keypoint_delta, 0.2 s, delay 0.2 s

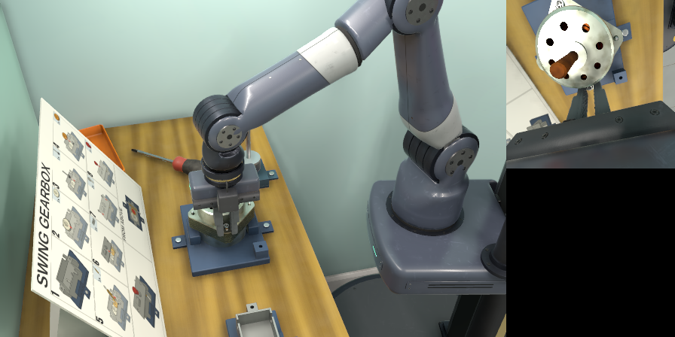R -56 707 701, 0 100 1, 98 0 20, 13. Base. Camera 791, -1 63 77, 100 1 0

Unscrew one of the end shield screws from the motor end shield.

R498500500508499509493499493 B500500500
